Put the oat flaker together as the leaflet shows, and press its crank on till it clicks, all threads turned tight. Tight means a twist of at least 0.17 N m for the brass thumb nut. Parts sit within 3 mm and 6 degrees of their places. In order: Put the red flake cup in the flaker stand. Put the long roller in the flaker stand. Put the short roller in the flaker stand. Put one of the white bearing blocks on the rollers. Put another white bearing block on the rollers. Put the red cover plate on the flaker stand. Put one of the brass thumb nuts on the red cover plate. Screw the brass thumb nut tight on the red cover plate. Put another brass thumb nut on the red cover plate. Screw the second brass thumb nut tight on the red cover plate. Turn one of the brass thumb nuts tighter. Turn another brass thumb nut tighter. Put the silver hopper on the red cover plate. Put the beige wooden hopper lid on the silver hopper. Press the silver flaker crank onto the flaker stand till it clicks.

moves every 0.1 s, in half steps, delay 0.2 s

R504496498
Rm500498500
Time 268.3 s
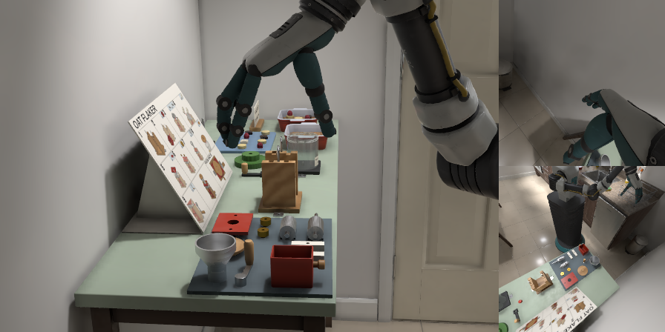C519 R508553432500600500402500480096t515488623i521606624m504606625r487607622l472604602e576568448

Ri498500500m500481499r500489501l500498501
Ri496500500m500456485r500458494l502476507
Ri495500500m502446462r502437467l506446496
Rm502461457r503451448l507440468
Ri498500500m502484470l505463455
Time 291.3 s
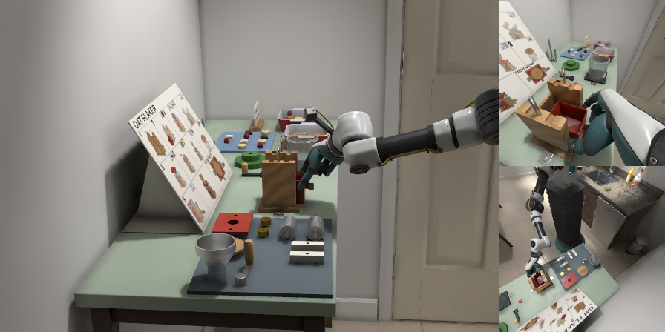C519 R529637624445583506510499599043t515507624i515587625m506543571r490541562l478540556e623583556

R558508513m500500501r500500502
R556510527r500500502l501500502
R539510537
R518506540r500499501l500500501
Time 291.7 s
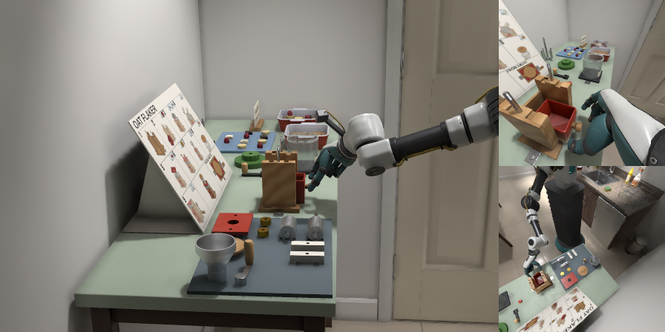C519 R538639627445583507510499599043t515507624i515587625m506543574r490541565l478539558e632579562

R496502529l500500501
R482498511
R476496500
R477496499
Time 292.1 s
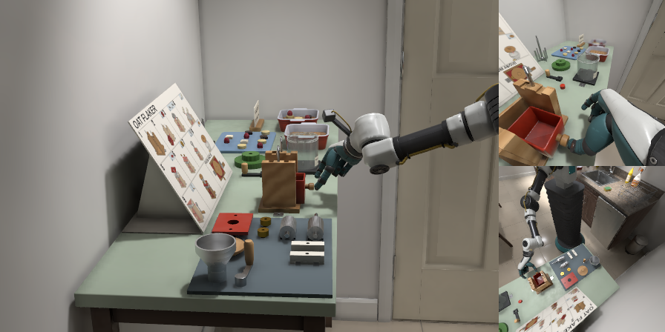C519 R539641633445583506510499600043t515507624i515587625m506543574r490540566l478539559e628580560

R486496498
hold
hold
hold
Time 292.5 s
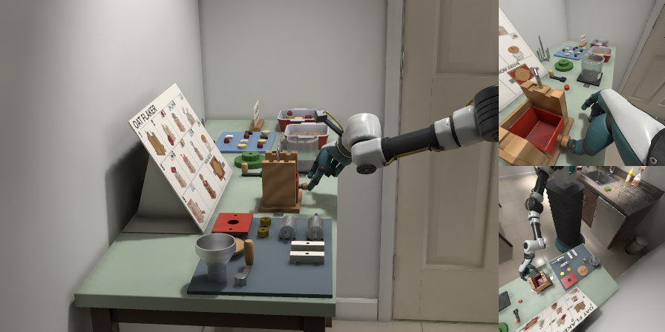C519 R535641634445583506510499600043t514507624i515587625m506543574r490540566l478539559e623581557

hold
Rt502501500
R501494493
hold
Rt502501500
hold
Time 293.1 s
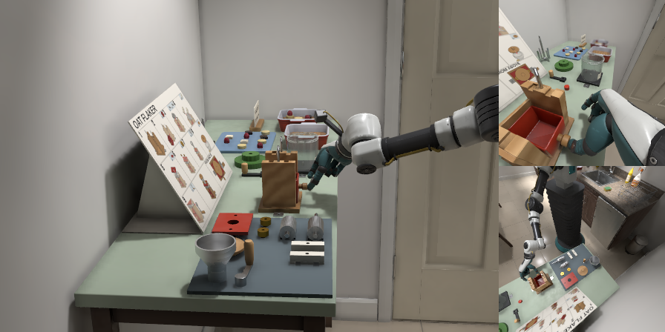C519 R535640633445583506510499600043t514507624i515587625m506543574r490540566l478539559e623581557

hold
R525484495t503501501
R543474493
R548462491t501500500
R533452489t499499500
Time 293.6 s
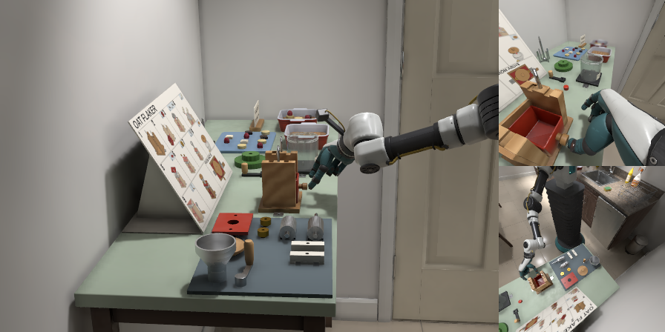C519 R538639633445583507510499599042t516508625i515587625m506543574r490540566l478539559e625581558

R525446490
R517448483500500500500t499495500i500504500
R505462449500500503500
R494478413499502507500
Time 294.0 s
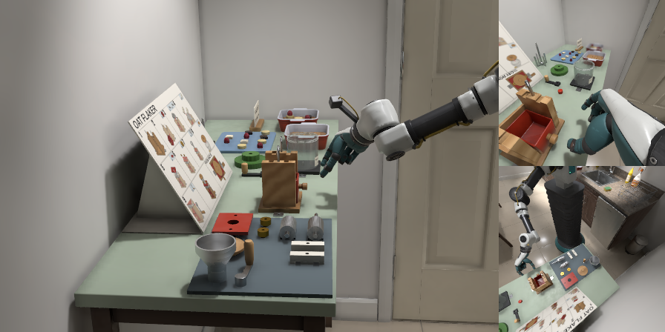C519 R544631632444583507510499599043t516507625i515587625m506543574r490540566l478539559e638567570

R490490387499502510500
R488494386501504511500
R488494386501504511500
R488494389499502510500
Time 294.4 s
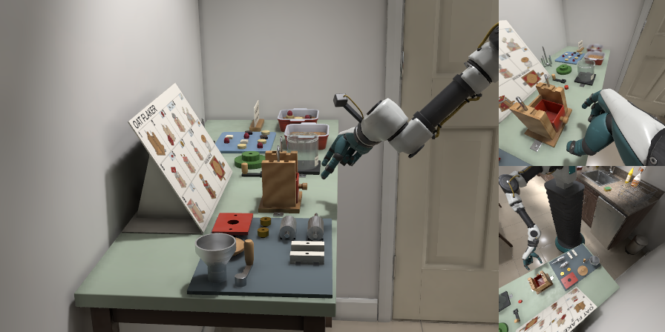C519 R542627613440579508512498599049t515503625i515590625m506543574r490540566l478539559e637549576

R486492389499502510500
R484494388501502511500
R483496389501502511500
R483498395502502510500
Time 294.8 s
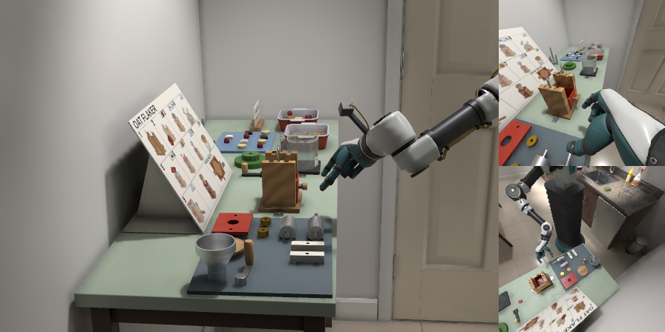C519 R539627591435575510514500599049t515503625i515590625m506543574r490540566l478539559e644571568

R486496413501502508500
R489498437
R495498466500500503500
hold
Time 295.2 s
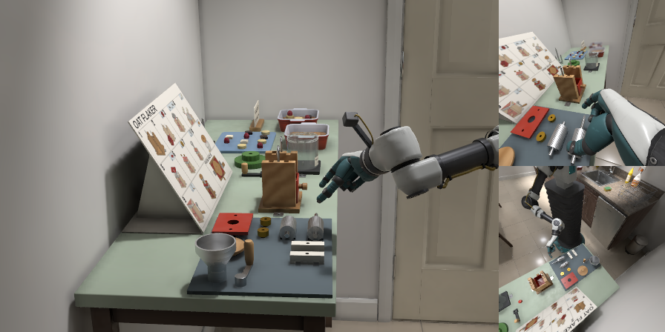C519 R536626574431571511515500599049t515503625i515590625m506543574r490540566l478539559e645590554

hold
hold
hold
hold
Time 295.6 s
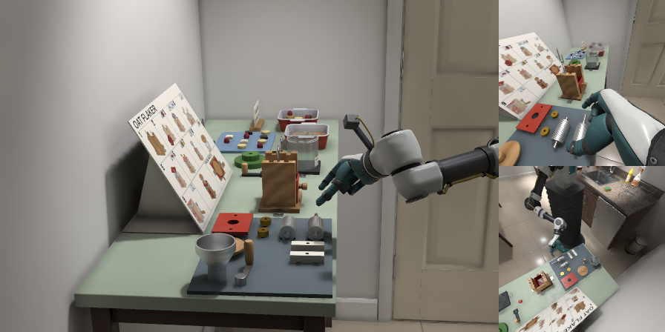C519 R536626573430571511515500599049t515503625i515590625m506543574r490540566l478539559e645592553

R498498499
R498500499
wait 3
R493522499500498500500
R487546499500496500500
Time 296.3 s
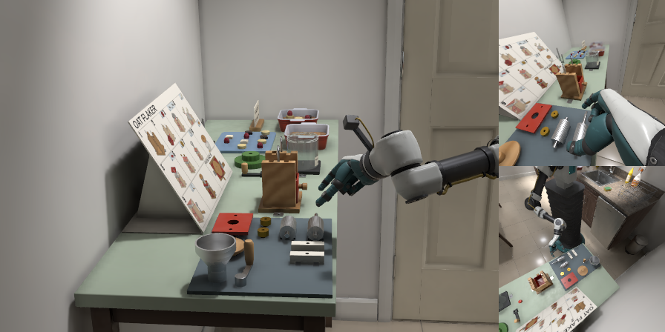C519 R536627573430571511515500599049t515503625i515590625m506543574r490540566l478539559e645592552

R486562501500496500500
R487562499500496503500
R493552499
R497540497
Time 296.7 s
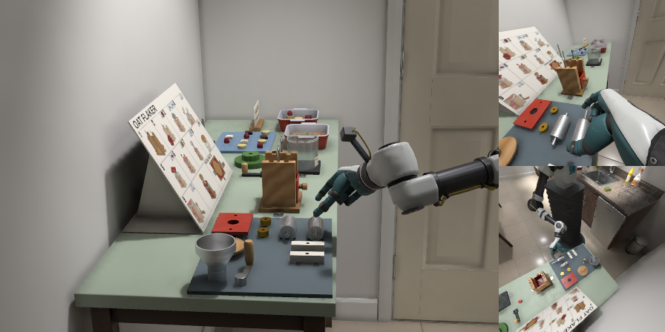C519 R534634573430571509513500599049t515503625i515590625m506543574r490540566l478539559e644597547

R501520498
R501506498
hold
Rt500503500i500496500
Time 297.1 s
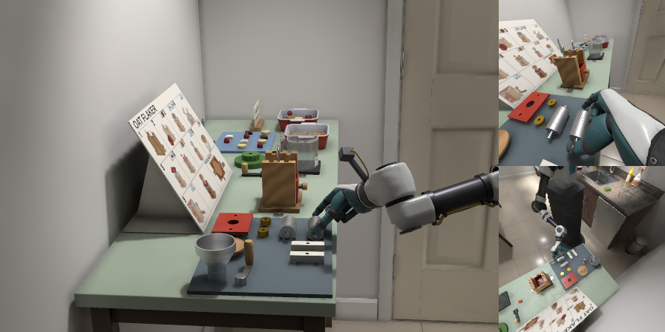C519 R533643573429570509512500599049t515503625i515590625m506543574r490540566l478539559e643600542

hold
Rt500503500i500496500
Rt500503500i500495500
Rt500503500
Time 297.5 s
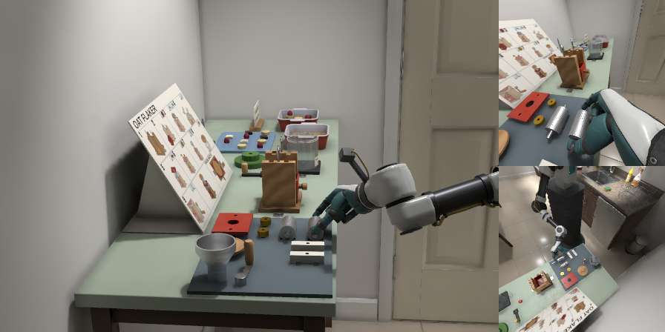C519 R533643573429570509512500599045t515506625i515587625m506543574r490540566l478539559e643600542

Rt500503500i500495500
Rt500503500i500495500
Rt500503500i500495500
Rt500503500i500501500
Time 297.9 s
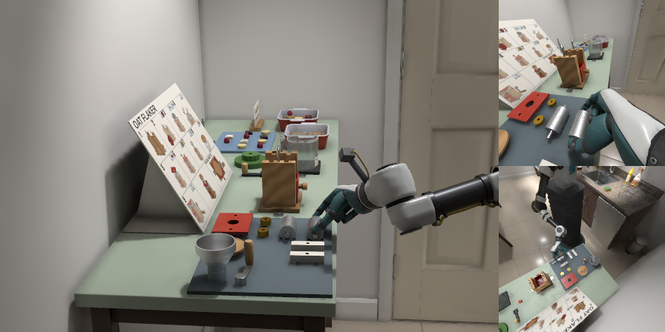C519 R533643573429570509512500599039t515509625i515582626m506543574r490540566l478539559e643600542

Rt500503500i500501500
Rt500499500i500499500
Rt500511499i501486498m500500499r500500498l500500499
Rt501523496i502475495m500500497r500500497l500500497
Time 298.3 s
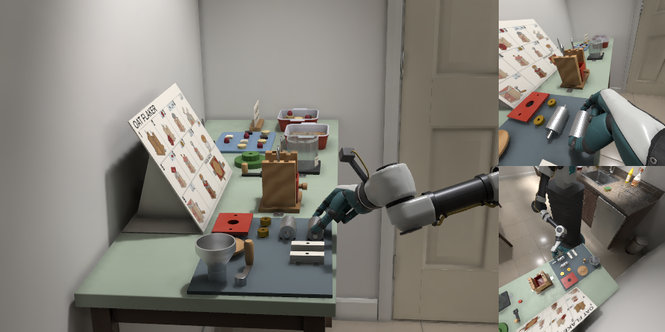C519 R533643573429570509512500599036t515511625i515580626m506543574r490540566l478539559e643600542

Rt502531493i503468491r500500497l501500497
Ri504470492m500500497r500500497
Rt503533492i505468491m500500497r500500497l501501498
Rm500500497r500500497l501501498
Rt502532493i503467491m500500497r500500497l500500498
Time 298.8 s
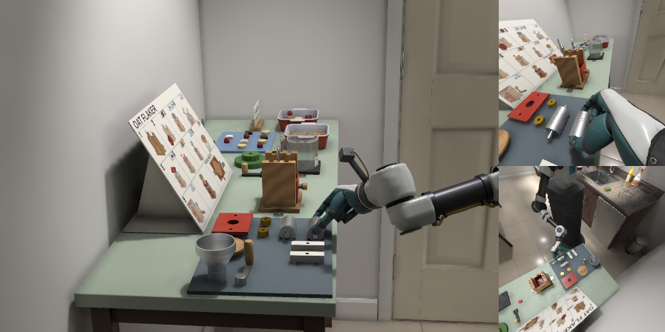C519 R533643573429570509512500599032t515513624i515578625m506543570r490540562l479540556e643600542

Rm500500497r500501497l500500498
hold
R500484497m500500497r500501498l500501498
R501464498
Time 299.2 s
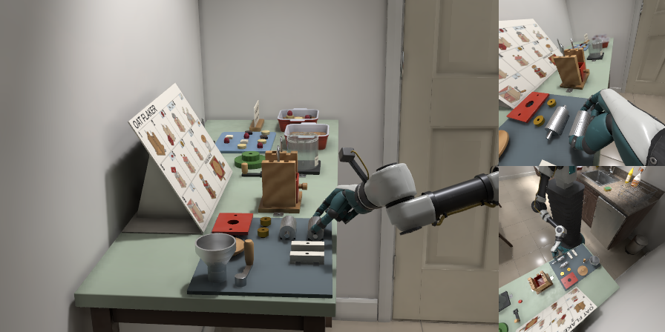C519 R533643573429570509512500599032t515514624i514578625m506543567r490540559l479540554e643600542

R506432500
R513406501t504532492m500501499r499501499l500501499
R508392512501498498500
R489394533501496496500
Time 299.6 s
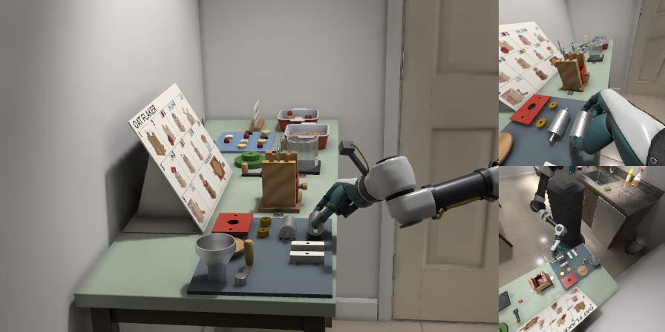C519 R534635574429570509512500599032t514513624i513578625m506543564r490541557l478541552e645595549

R471404557501496493500m500501499r500502499
R461420575501498493500
R460432588502498494500
R462442595
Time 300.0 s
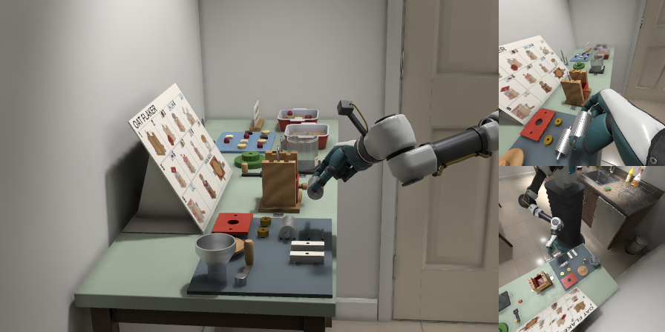C519 R532619580431572508510500599033t514513624i513578625m506544563r490542556l478542551e642580563

R468450600500500500500
R473460604499502502500
R480472608500504503500
R486488607500506506500
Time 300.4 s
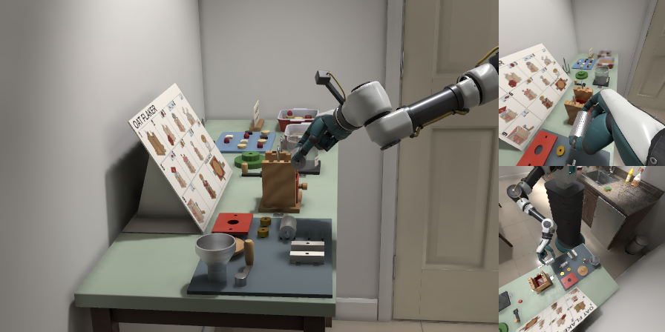C519 R525608598433574507509499600033t515513624i513578625m506545562r490543556l478542551e635561572

R494502595500504506500
R498512572500504506500
R502510544
Rt502532492
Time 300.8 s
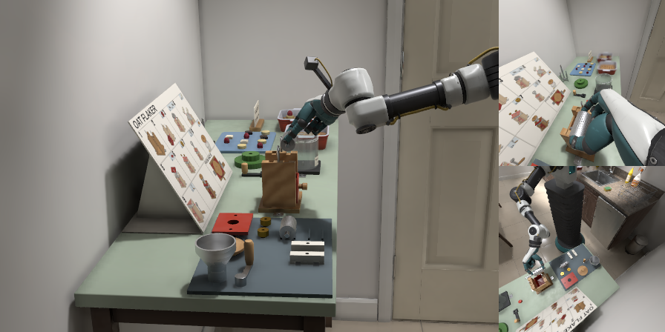C519 R521606620431572508512500599033t515513624i513578625m506545562r490543556l478542551e630565569

R504498498
hold
hold
hold
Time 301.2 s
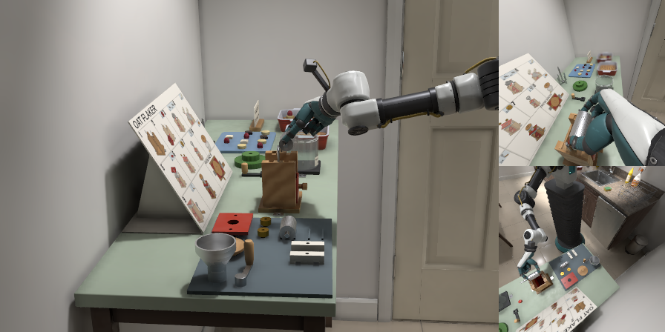C519 R521608626430571509513500599033t514513624i513578625m506545562r490543556l478542551e627569567

hold
hold
R505492497
hold
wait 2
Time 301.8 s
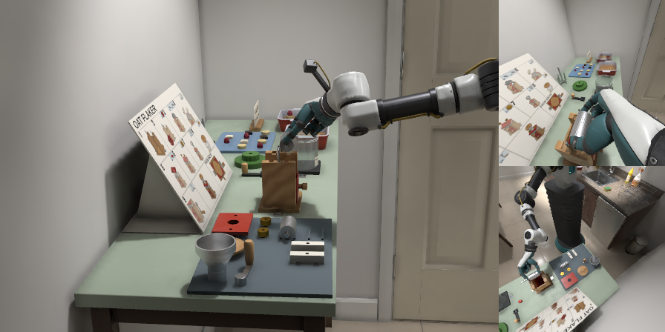C519 R521608626430571509513500599033t513513624i513578625m506545562r490543556l478542551e628569567

R501508498502502501500
R500526497
R500536497500502500500
R501530496
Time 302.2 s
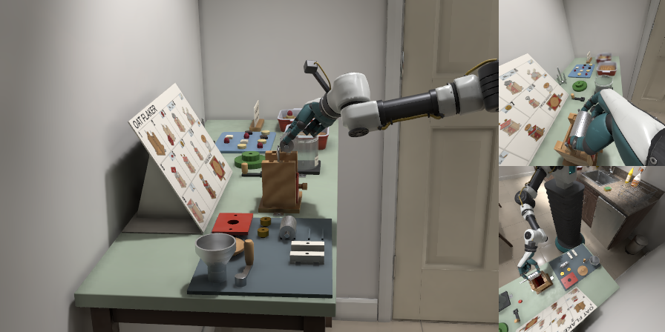C519 R521610626430570510514500599033t513513624i513578625m506545562r490543556l478542551e627570566

R503522497
R504520495t503525496i504475495
Rt501508499i502491499
Rt500499500i500501500
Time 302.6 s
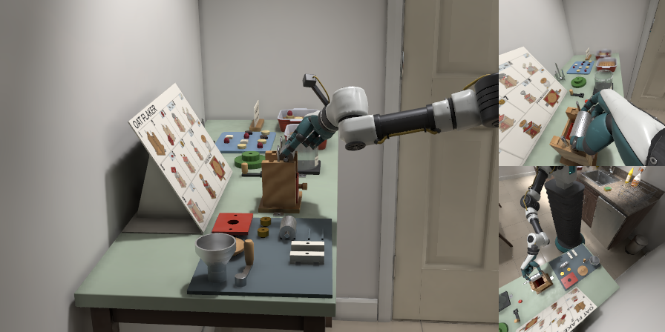C519 R520617626430571510514500599033t513513624i513578625m506545562r490543556l478542551e625576562

Rt499497500i499503500
R503496497t500495500i500505500
Rt501493500i501508500m500499505r500498504l501498502
Rt502496500i501505500m500498507r500499503l500499502
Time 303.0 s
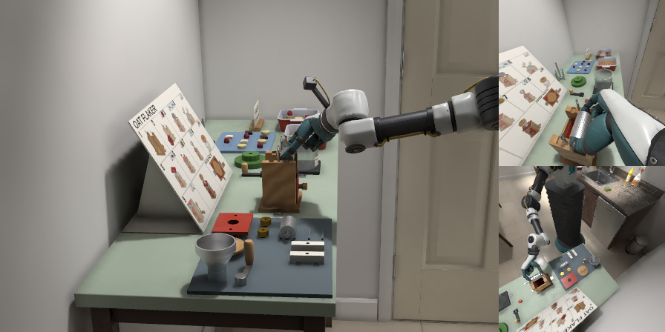C519 R521617626430570510514500599038t513511624i513581625m506545562r490543556l478542551e624577561

Rt502499500i501502500m500499508r500498506l501498505
Rt501501500m500500506r500500504l500499504
Rm500500505r500500504
Rt500501500r500500502l500500502
